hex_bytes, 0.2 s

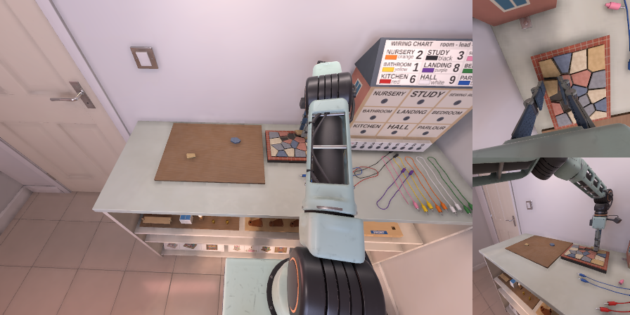R 317 644 680, 0 100 -2, -2 -2 -100, 33. Base. Camera 707, 0 78 62, 100 0 0

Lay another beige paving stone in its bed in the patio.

7FF7FE83781C7E381DCD4800800800
